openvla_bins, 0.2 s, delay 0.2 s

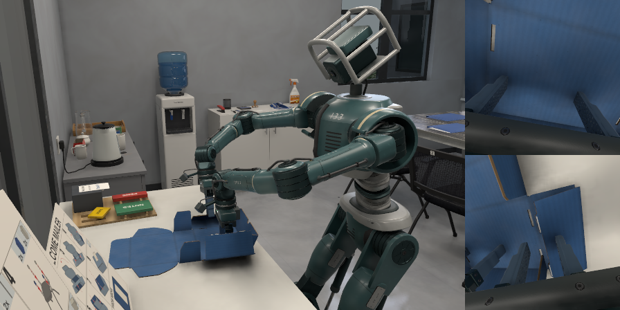R -79 205 1490, 8 100 0, -20 1 98, 40. L -21 278 1348, 2 97 26, -21 -25 94, 100. Base. Camera 635, -2 -97 -26

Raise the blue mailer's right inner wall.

124 126 145 143 128 131 21 128 128 128 128 128 128 231 128 128 128
